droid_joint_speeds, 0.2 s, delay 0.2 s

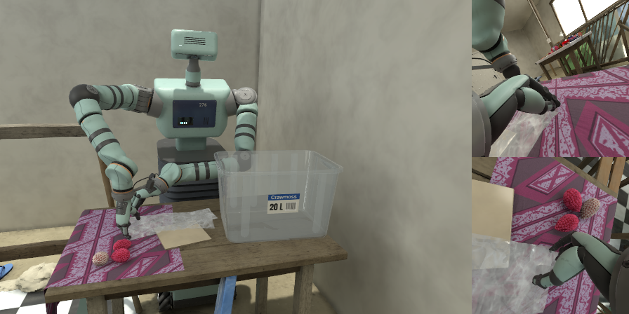R joints 106 58 -123 86 119 -53 86, 539 -257 633, -54 29 -79, 67 -42 -61, 37, tips 13 5 104, 13 73 105, 5 37 62. L joints 62 2 -75 80 1 -47 93, 428 -264 638, 10 -51 -85, -74 53 -41, 0, tips 11 -41 103, 19 -37 103, 3 -40 106. Torso joints 107. Camera 1529 -192 1109, -93 26 -24, 26 97 2

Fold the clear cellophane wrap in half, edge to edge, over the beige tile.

[0.00, 0.00, 0.00, 0.00, 0.00, 0.00, 0.00, 0.54, 0.000, 0.000, 0.000, 0.000, 0.000, 0.000, 0.000, 0.000, 0.000, -0.11, 0.00, -0.01, 0.18, -0.01, -0.17, -0.01, 1.00, 0.000, 0.000, 0.000, 0.000, 0.000, 0.000, 0.000, 0.000, 0.000, 0.000]
